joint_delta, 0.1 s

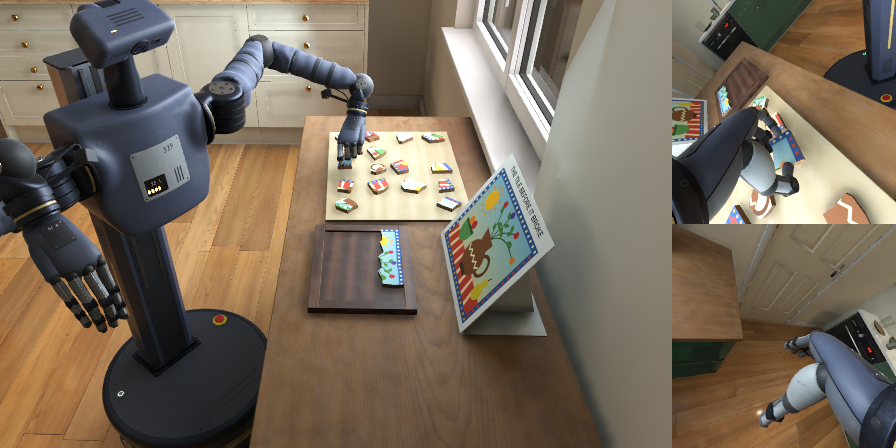R joints 110 78 -70 125 -91 95 -134, 420 -320 313, 0 0 -100, 100 0 0, 96, tips 15 -12 123, 21 106 124, 4 106 125, -13 107 122, -28 104 102. L joints 83 124 -100 98 130 -79 -103, 183 561 47, 0 0 -100, -40 91 0, 28, tips 16 -19 107, 16 -80 111, 6 -45 63, -10 -41 57, -22 -41 51. Torso joints 592. Base. Camera 1071 -532 891, -51 60 -61, 77 64 -1

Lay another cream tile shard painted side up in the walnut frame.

R500500500500500499500500 L489504534562501561616485t500494498i501507499m500500500r500500500l501501500
